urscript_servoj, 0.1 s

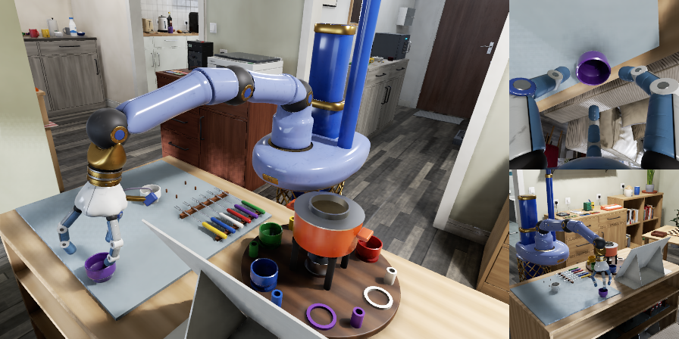R joints -4 71 -14 33 10 64 -31, 765 -13 84, 21 -6 -98, 86 49 15, 74, tips 0 -45 146, 39 23 146, -39 22 146. Torso joints 461. Base. Camera 996 542 531, -72 -54 -44, -62 79 6
servoj([-0.0736, 1.2362, -0.2467, 0.5813, 0.1828, 1.1233, -0.5476])
rq_move(122)
set_thumb([0.000, -0.045, 0.146])
set_index([0.039, 0.023, 0.146])
set_middle([-0.039, 0.022, 0.146])
set_torso([0.461])
set_base([0.000, 0.000, 0.0000])

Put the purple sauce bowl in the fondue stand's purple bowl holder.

servoj([-0.0713, 1.2617, -0.2345, 0.6140, 0.1893, 1.0630, -0.5523])
rq_move(121)
set_index([0.039, 0.022, 0.146])
